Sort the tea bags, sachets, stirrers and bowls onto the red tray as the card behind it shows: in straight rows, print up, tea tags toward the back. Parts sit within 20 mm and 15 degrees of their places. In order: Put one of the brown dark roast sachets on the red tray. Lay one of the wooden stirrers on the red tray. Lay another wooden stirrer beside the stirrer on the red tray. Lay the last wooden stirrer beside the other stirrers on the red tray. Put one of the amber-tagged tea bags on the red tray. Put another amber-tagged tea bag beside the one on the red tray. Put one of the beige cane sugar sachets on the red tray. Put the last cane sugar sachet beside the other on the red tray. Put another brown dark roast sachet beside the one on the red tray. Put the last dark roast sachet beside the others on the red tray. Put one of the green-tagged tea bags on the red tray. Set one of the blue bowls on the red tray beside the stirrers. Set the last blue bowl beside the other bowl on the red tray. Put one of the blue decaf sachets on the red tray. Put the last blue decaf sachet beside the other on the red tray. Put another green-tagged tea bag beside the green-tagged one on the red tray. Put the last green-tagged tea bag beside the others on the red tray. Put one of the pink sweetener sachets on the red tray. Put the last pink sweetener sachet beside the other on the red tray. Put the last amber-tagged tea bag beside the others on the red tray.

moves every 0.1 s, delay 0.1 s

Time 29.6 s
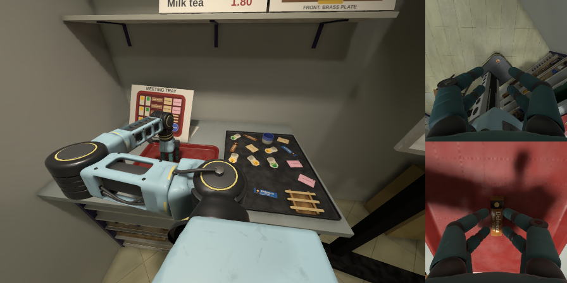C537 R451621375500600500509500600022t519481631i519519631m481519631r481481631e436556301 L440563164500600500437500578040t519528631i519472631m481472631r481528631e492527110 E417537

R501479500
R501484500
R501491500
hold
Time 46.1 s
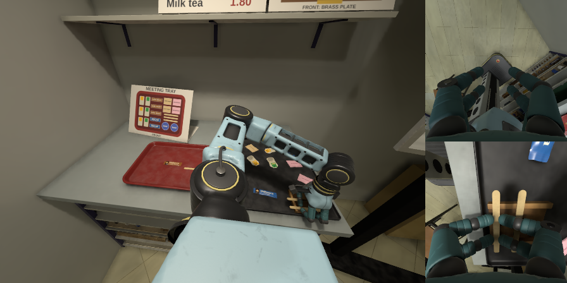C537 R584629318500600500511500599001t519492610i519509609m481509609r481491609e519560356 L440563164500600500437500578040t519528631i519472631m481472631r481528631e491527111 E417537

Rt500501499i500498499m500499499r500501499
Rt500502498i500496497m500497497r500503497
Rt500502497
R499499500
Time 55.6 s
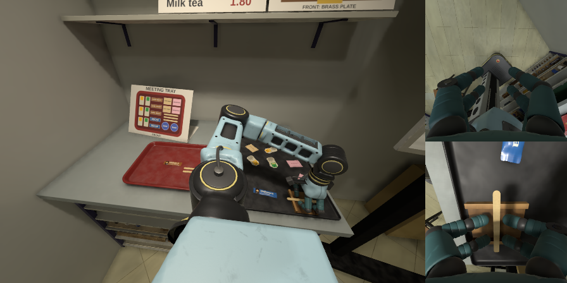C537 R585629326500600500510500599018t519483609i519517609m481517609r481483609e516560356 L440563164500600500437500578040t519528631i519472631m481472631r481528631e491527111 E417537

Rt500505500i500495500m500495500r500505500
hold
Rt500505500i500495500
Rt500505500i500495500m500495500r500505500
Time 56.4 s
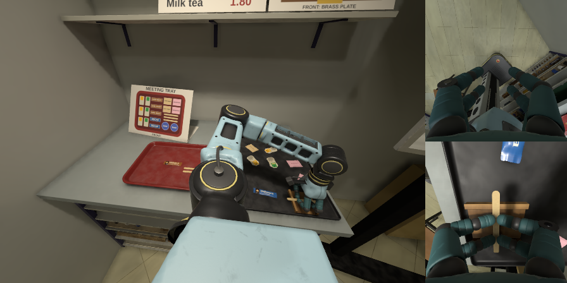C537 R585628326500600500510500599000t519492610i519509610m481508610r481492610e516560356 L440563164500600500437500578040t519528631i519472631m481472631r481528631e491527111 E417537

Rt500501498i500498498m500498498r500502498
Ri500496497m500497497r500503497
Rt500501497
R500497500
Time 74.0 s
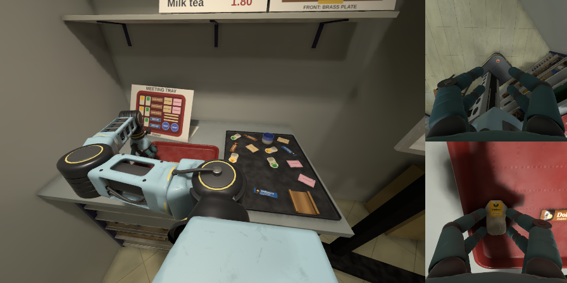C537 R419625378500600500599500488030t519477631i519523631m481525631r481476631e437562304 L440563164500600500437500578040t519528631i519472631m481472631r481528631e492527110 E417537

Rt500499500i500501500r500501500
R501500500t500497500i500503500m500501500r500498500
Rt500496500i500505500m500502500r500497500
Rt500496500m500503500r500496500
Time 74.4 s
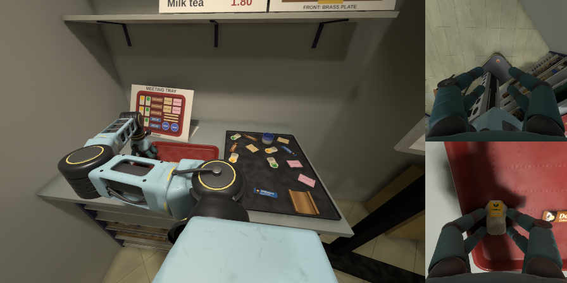C537 R419626378500600500599500488035t519474631i519526631m481526631r481474631e437562304 L440563164500600500437500578040t519528631i519472631m481472631r481528631e492527110 E417537

Rm500502500
Rr500499500
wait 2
R503489500t500497500i500503500m500503500r500497500
R508478500
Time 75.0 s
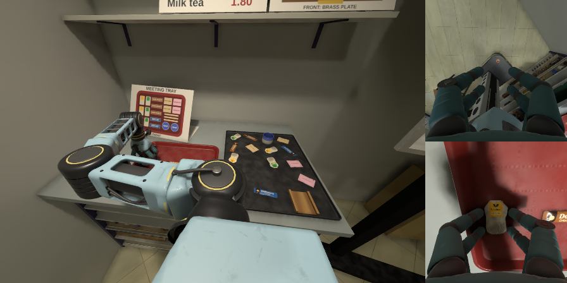C537 R419625378500600500599500488041t519471631i519529631m481528631r481472631e437561304 L440563164500600500437500578040t519528631i519472631m481472631r481528631e492527110 E417537

R526472501500501500500
R546473502500503500500
R563481504500505500500
R571490504500505500500
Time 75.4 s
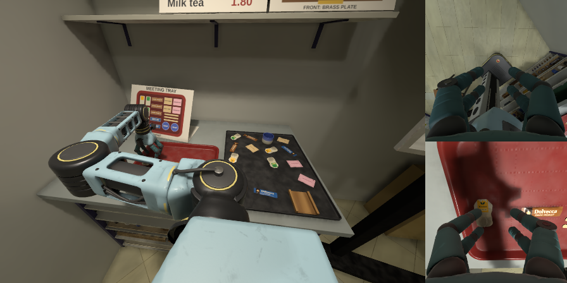C537 R432616379499600500599501485045t519469631i519531631m481531631r481469631e436557303 L440563164500600500437500578040t519528631i519472631m481472631r481528631e492527111 E417537

R574496504500506499500
R575499504500506499500
R576499504499507499500
R576500504499507499500
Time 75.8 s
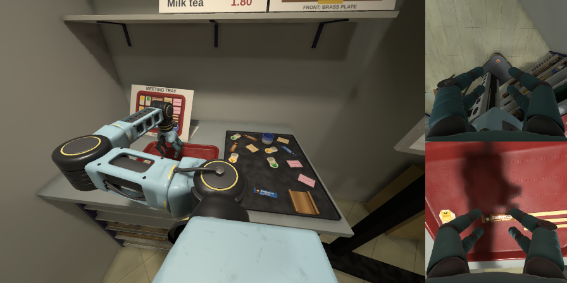C537 R460615381499600500597501477045t519469631i519531631m481531631r481469631e437556307 L440563164500600500437500578040t519528631i519472631m481472631r481528631e492527111 E417537

R577500504499507499500
R576500504500507499500
R576500504500507499500
R576500504500507499500
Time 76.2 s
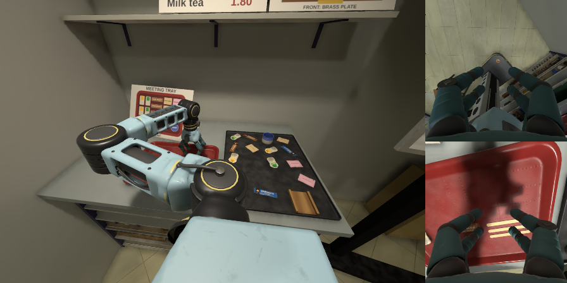C537 R486615383499600500595501469045t519469631i519531631m481531631r481469631e442555319 L440563164500600500437500578040t519528631i519472631m481472631r481528631e492527110 E417537

R576500504500507499500
R575500504500506499500e530505543
R573501504500506499500
R569502504500505499500
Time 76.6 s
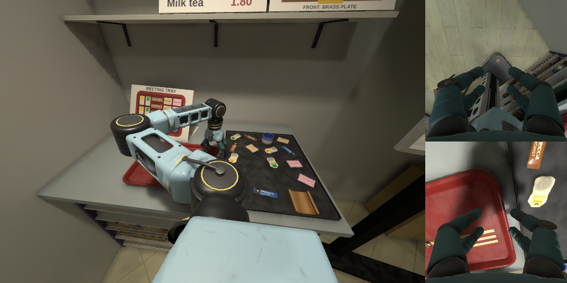C537 R511616384499600500593501462045t519469631i519531631m481531631r481469631e451556334 L440563164500600500437500578040t519528631i519472631m481472631r481528631e491527110 E417537

R559505503500504499500
R548508502
R532511501501501499500
R517513500
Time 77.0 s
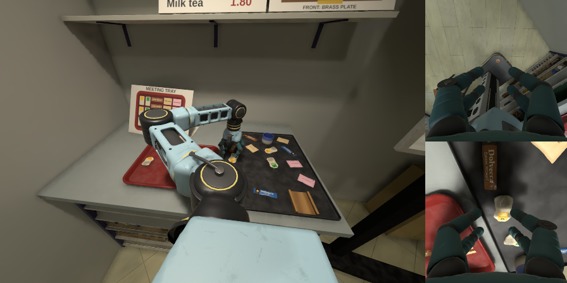C537 R525619385500600499592500460045t519469631i519531631m481531631r481469631e462557344 L440563164500600500437500578040t519528631i519472631m481472631r481528631e491527110 E417537

R507509499
hold
R501501499
hold
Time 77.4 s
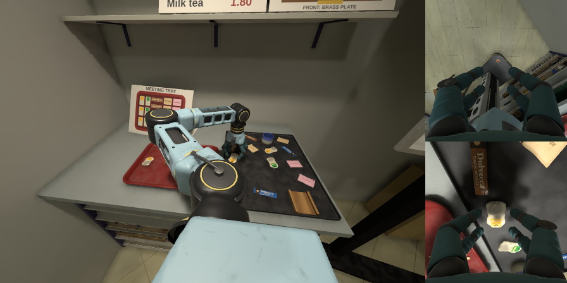C537 R527621385500600500591500460045t519469631i519531631m481531631r481469631e463558345 L440563164500600500437500578040t519528631i519472631m481472631r481528631e491527110 E417537

hold
R501500502500501500500
R502502505500502500500
R502509505
R502515503
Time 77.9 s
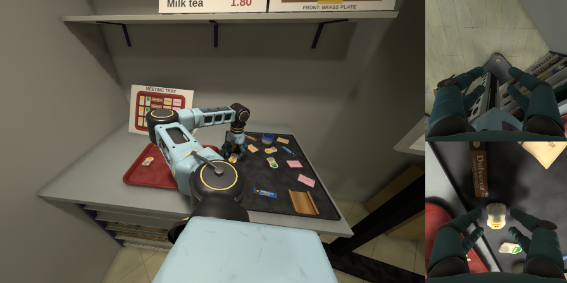C537 R527623387500600500591500458045t519469631i519531631m481531631r481469631e464558345 L440563164500600500437500578040t519528631i519472631m481472631r481528631e491527110 E417537

R501515500
R500511499
hold
hold
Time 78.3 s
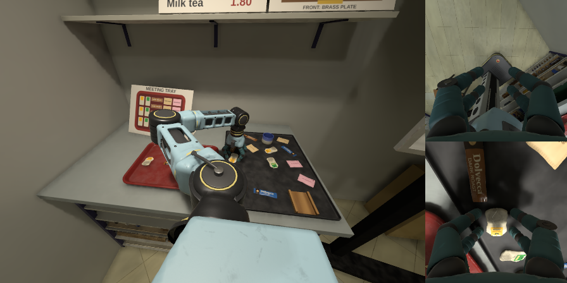C537 R527626387500600500591500458045t519469631i519531631m481531631r481469631e464559346 L440563164500600500437500578040t519528631i519472631m481472631r481528631e491527110 E417537

hold
Rt500505500i500496500m500495500r500505500
hold
Ri500496500
Rt500505500i500496500m500495500r500505500
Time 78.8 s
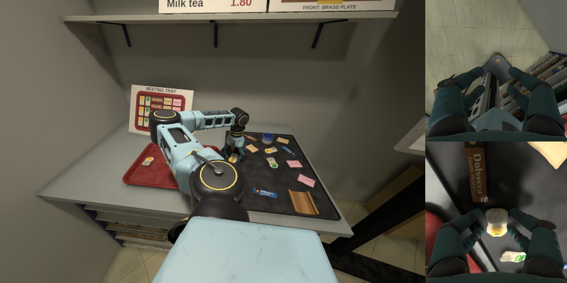C537 R527626387500600500591500458039t519472631i519528631m481527631r481472631e465559346 L440564164500600500437500578040t519528631i519472631m481472631r481528631e491527110 E417537

Rt500505500i500496500m500495500r500505500
Rt500505500i500496500r500505500
Rt500501500i500501500m500495500r500505500
Rt500502500i500499500m500498500r500502500
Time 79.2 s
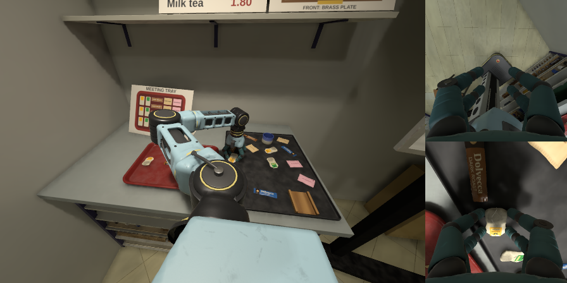C537 R527626387500600500591500458035t519475631i519526631m481523631r481475631e464559346 L440564164500600500437500578040t519528631i519472631m481472631r481528631e491527110 E417537

Ri500498500
R501497500t500502499
R501493500i500499500
R501487500
R501482499i500498500
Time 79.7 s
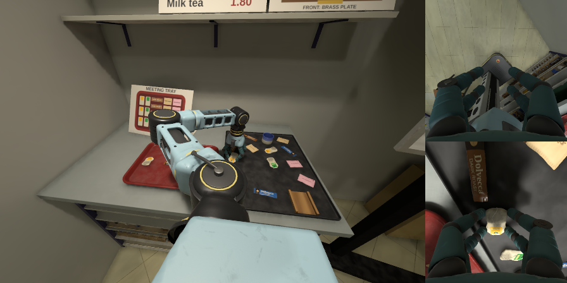C537 R527624387500600500591500458034t519476631i519526631m481522631r481476631e464558345 L440563164500600500437500578040t519528631i519472631m481472631r481528631e491527110 E417537

R501477499
R501475499
R501481499i500498499
hold
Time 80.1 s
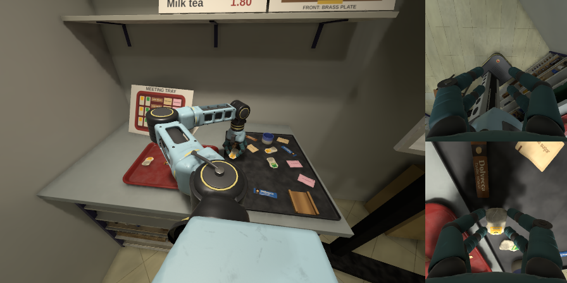C537 R527616387500600500591500458033t519476631i519526631m481522631r481476631e464557345 L440563164500600500437500578040t519528631i519472631m481472631r481528631e491527110 E417537

hold
hold
hold
R489499501
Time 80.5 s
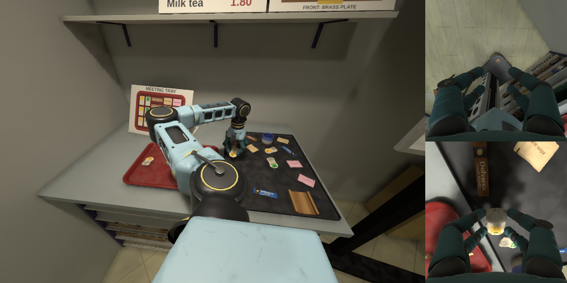C537 R527616387500600500591500458033t519476631i519526631m481522631r481476631e464556345 L440563164500600500437500578040t519528631i519472631m481472631r481528631e491527110 E417537

R475499502500502500500e485503489
R456499504500515500500e475503480
R443500505500529500500e469502473
R437500506500540501500e469500470
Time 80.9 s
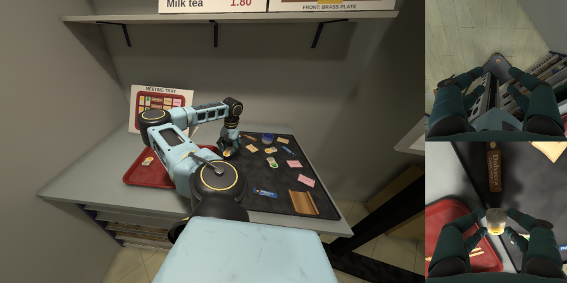C537 R514616388500600500584500445033t519476631i519526631m481522631r481476631e456557339 L440563164500600499437500578040t519528631i519472631m481472631r481528631e491527110 E417537

R437499506500544501500
R440499506500546501500
R443499506500547501500
R445499505500547501500
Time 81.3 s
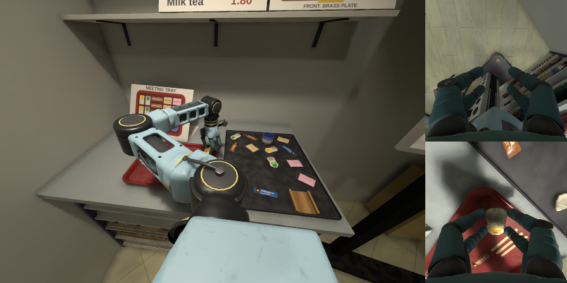C537 R493615390500600500544500410033t519476631i519526631m481522631r481476631e448556329 L440562164500600499437500577040t519528631i519472631m481472631r481528631e492526111 E417537

R447499505500547501500
R448499505500547501500
R448500505500547500500
R449500505500548500500
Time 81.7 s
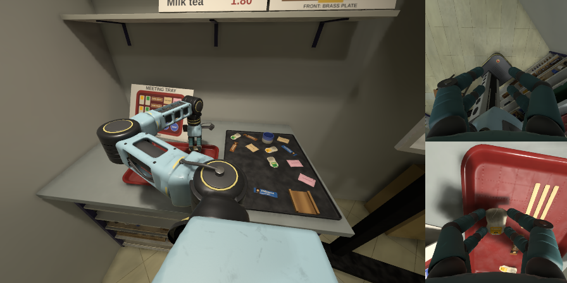C537 R475615392500600500489500401033t519476631i519525631m481522631r481476631e444556323 L440563164500600500437500578040t519528631i519472631m481472631r481528631e492527111 E417537

R449499505500548501500
R449499505501547501500t500501500i500498500
R448499505501547501500
R446499505500547501500
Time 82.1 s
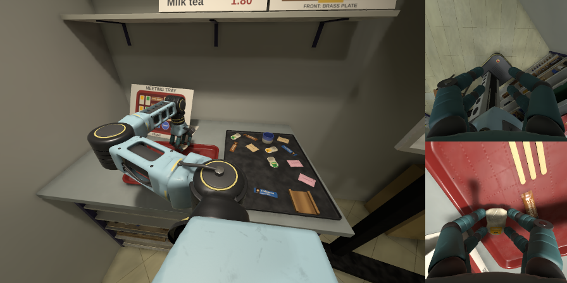C537 R457615394501600500438501422033t519476631i519525631m481522631r481476631e442557319 L440563164500600500437500578040t519528631i519472631m481472631r481528631e492527111 E417537

R445500505500547501500
R444501506500547501500r500501499
R443503506501546501500
R446506506501542501500
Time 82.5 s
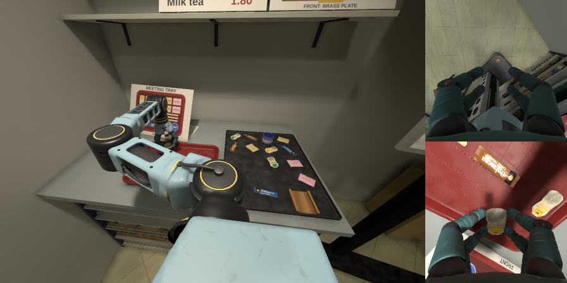C537 R435616396501600500404501473033t519476631i519525631m481522631r481477631e442558320 L440563164500600500437500578040t519528631i519472631m481472631r481528631e492527111 E417537

R451510504501536502500
R464516503500526502500
R476521502500517502500
R489520502
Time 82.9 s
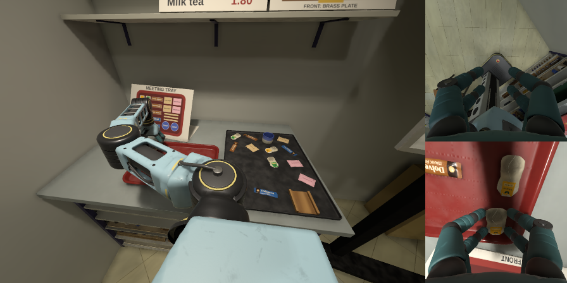C537 R422621397501600500400501503033t519476631i519525631m481522631r481477630e444560324 L440562164500600500437500578040t519528631i519472631m481472631r481528631e492527111 E417537

R496516501
R500510500
R501505500
Ri500499500
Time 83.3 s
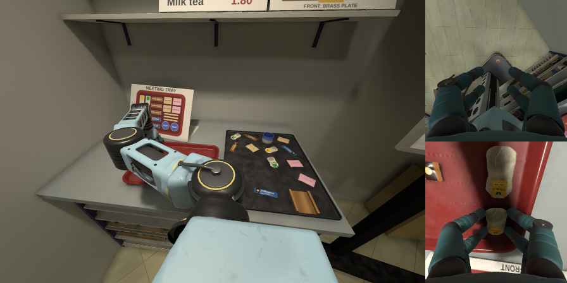C537 R422625397500600500400500504033t519476631i519525631m481522631r481477630e445563325 L440562164500600500437500578040t519528631i519472631m481472631r481528631e492527111 E417537

Rt500499500i500501500m500501500r500499500
Rt500496500i500504500m500504500r500496500
hold
Rt500498500i500502500m500505500
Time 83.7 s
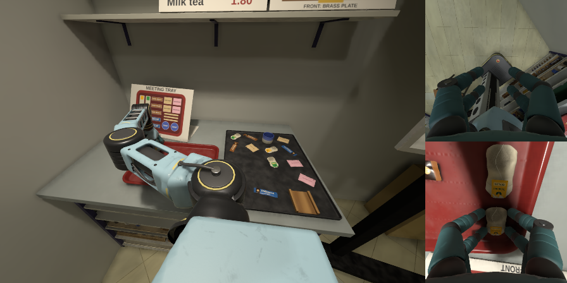C537 R422625397500600500400500504039t519473631i519528631m481525631r481475630e445563325 L440563164500600500437500578040t519528631i519472631m481472631r481528631e492527111 E417537

Rt500499500r500498500
hold
Rr500499501
Rr500499501
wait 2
R503488500t500499500i500501500m500501500r500499500
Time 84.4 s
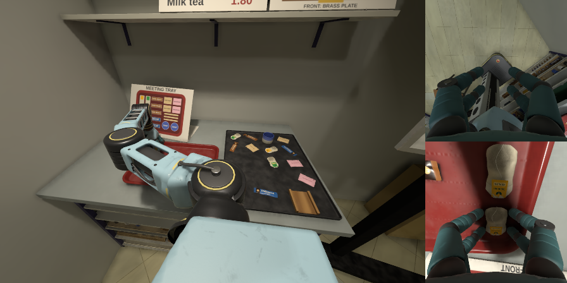C537 R422625397500600500400500504040t519472631i519529631m481528631r481472631e445563325 L440562164500600500437500578040t519528631i519472631m481472631r481528631e492527111 E417537

R508477500
R526472501500498500500
R546474501500495500500m500501500r500499500
R562482502500493500500
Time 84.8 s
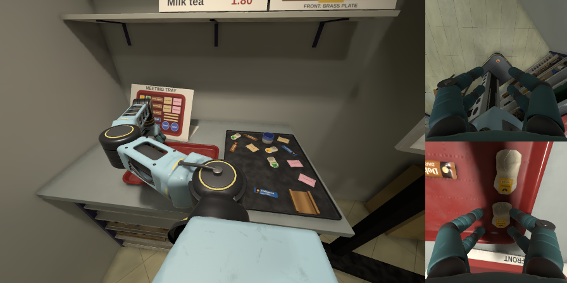C537 R432616398499600500400499501042t519471631i519529631m481529631r481471631e444559323 L440563164500600499437500578040t519528631i519472631m481472631r481528631e492527111 E417537

R571489503500492499500
R575495503500491499500
R576498503500490499500
R576500503500490499500
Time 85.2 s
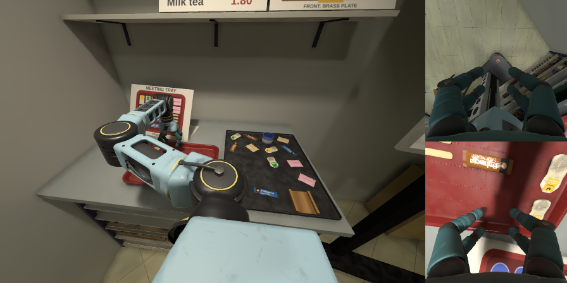C537 R456615399499600501401499490042t519471631i519529631m481529631r481471631e444557323 L440563164500600500437500578040t519528631i519472631m481472631r481528631e492527111 E417537

R576500504500490499500
R576500504500490499500
R576500504500489499500
R576500503500489499500e523504529
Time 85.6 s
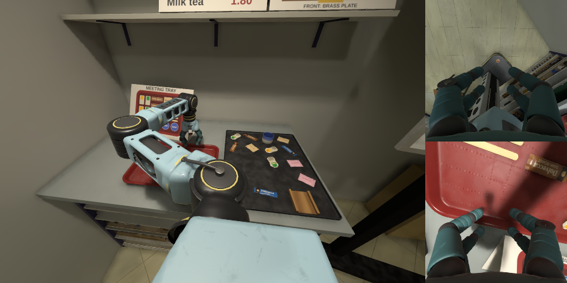C537 R479615401499600500402499479042t519471631i519529631m481529631r481471631e449556331 L440563164500600500437500578040t519528631i519472631m481472631r481528631e492527111 E417537

R576499503500489499500
R576499503500489499500
R575499503500489499500
R575500503500489499500
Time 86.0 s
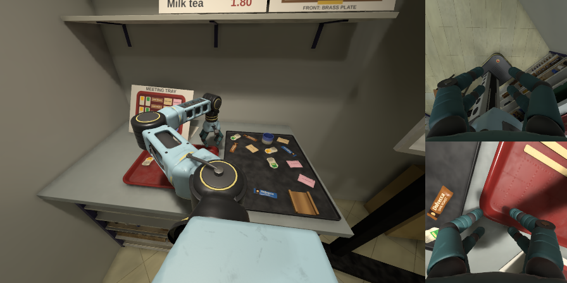C537 R508616403499600500406499465042t519471631i519529631m481529631r481471631e459558342 L440564164500600500437500578040t519528631i519472631m481472631r481528631e491527110 E417537

R575499503500490499500
R575500503500490499500
R575500503501491499500
R573501502501492499500
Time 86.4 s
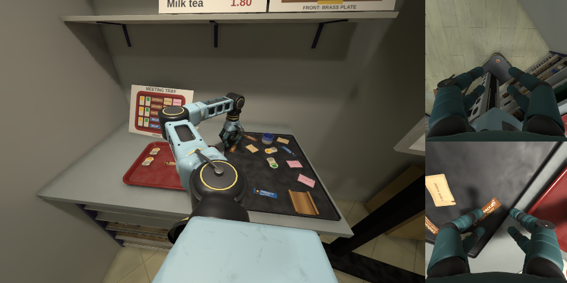C537 R533616404499600500411499454042t519471631i519529631m481529631r481471631e475558352 L440564164500600500437500578040t519528631i519472631m481472631r481528631e491527110 E417537

R569503502501493499500
R559507502501494500500
R546510502501496500500
R529513501
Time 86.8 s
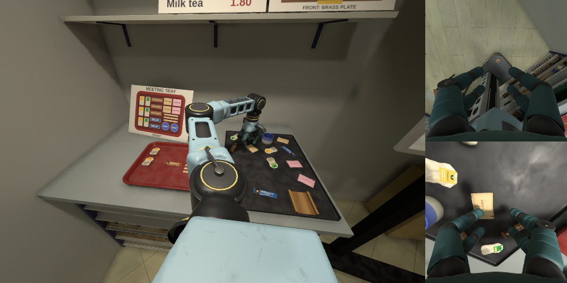C537 R552619405499600499415499448042t519471631i519529631m481529631r481471631e493558357 L440564164500600500437500578040t519528631i519472631m481472631r481528631e491527110 E417537

R514514500501499499500
R505510500
hold
hold
